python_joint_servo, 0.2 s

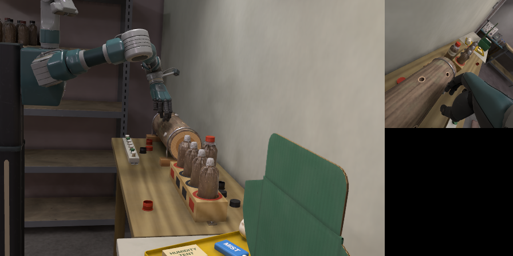R joints 112 22 -112 103 -90 100 -26, 514 -63 176, 5 11 -99, 22 -97 -9, 31, tips 15 24 125, 24 70 126, 6 70 125, -10 40 66, -21 39 60. Torso joints 734. Base. Camera 201 -1799 489, 24 95 -20, 97 -23 7
arm.servo_j([1.955, 0.384, -1.951, 1.792, -1.574, 1.748, -0.452])
arm.gripper.move(0.031)
arm.move_thumb(0.015, 0.024, 0.125)
arm.move_index(0.024, 0.070, 0.126)
arm.move_middle(0.006, 0.070, 0.125)
arm.move_ring(-0.010, 0.040, 0.066)
arm.move_little(-0.021, 0.039, 0.060)
torso.move(0.734)
base.move(0.000, 0.000, 0.000)

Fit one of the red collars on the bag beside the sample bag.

arm.servo_j([1.917, 0.256, -1.908, 1.710, -1.526, 1.757, -0.361])
arm.move_index(0.024, 0.070, 0.125)
arm.move_little(-0.021, 0.039, 0.059)
